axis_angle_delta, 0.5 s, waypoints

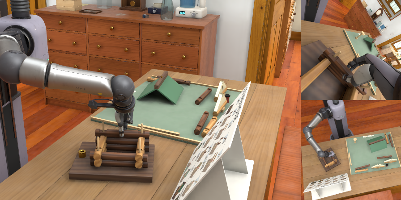R 488 -265 88, 1 -6 -100, -11 99 -6, 16, tips 13 24 104, 20 53 105, 6 53 106, -8 36 47. Base. Camera 745 -1316 643, -15 91 -38, 99 17 2

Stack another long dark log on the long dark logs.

position: 0.0 0.0 -0.3; rotation: -0.70 0.10 0.71 0.7; gripper: 0.1; thumb: 0.0 0.5 -0.1; index: -0.1 -0.3 -0.1; middle: -0.1 -0.4 -0.1; ring: 0.0 0.0 0.0
base: 0.0 0.0 0.0
